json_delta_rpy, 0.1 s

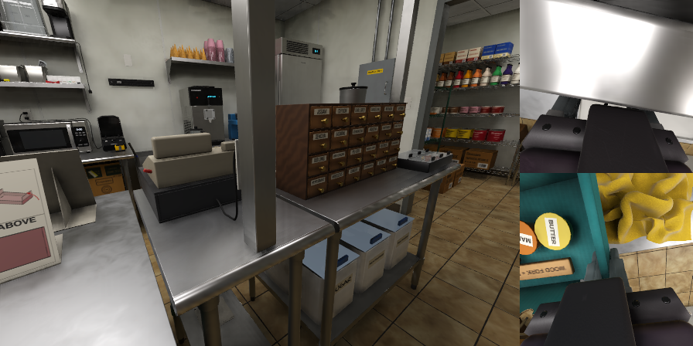R 361 -290 120, 20 0 -98, 0 -100 0, 13. L 522 345 100, 13 4 -99, 0 -100 -4, 65. Base. Camera 1579 1060 382, -79 54 -28, 57 82 -3

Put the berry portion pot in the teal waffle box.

{"right": {"grip": 0.08}}
